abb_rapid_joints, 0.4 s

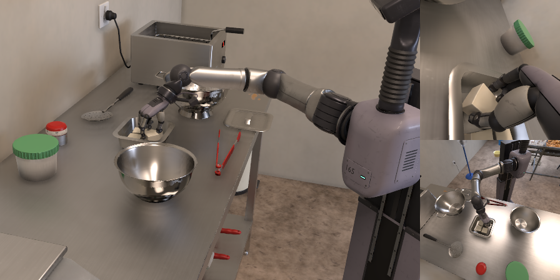R joints 107 100 78 81 -76 -56 -27, 431 -540 47, 8 0 -100, 99 7 9, 21, tips 12 15 105, 12 59 105, 6 36 61, -8 34 55. Torso joints 732. Camera 1123 830 765, -50 -75 -43, -85 53 6
MoveAbsJ [107.3,99.8,78.1,81.4,-76.3,-56.2,-26.8], vmax, fine, tool0;
g_MoveTo 20.6;
Set_thumb [12.4,14.6,104.9];
Set_index [12.4,59.4,105.5];
Set_middle [5.6,36.2,61.1];
Set_ring [-8.5,34.2,54.8];
Set_torso [732.0];

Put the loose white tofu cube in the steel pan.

MoveAbsJ [106.1,100.0,75.0,81.5,-74.6,-52.1,-28.4], vmax, fine, tool0;
g_MoveTo 18.2;
Set_thumb [12.5,16.0,104.8];
Set_index [13.0,58.4,105.4];
Set_middle [5.5,36.4,60.7];
Set_ring [-8.5,34.2,54.9];
